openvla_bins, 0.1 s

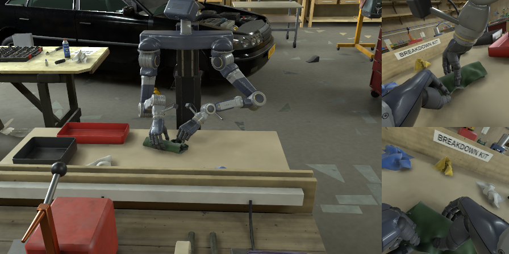R -134 93 1923, 29 90 32, -32 40 -86, 56, tips 14 1 124, 22 71 126, 4 71 126, -13 70 122, -27 76 110. L -68 76 1966, -47 84 28, 45 -4 89, 0, tips 14 -40 125, 17 -52 126, 6 -45 63, -10 -43 56, -22 -42 51. Base. Camera 1744, -1 -90 -43

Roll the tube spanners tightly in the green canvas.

128 128 128 128 128 128 108 128 128 128 128 128 128 128 128 128 128 128 128 128 128 128 128 127 128 128 128 128 0 127 131 130 128 125 130 128 128 129 128 128 128 128 128 128 128 128 128
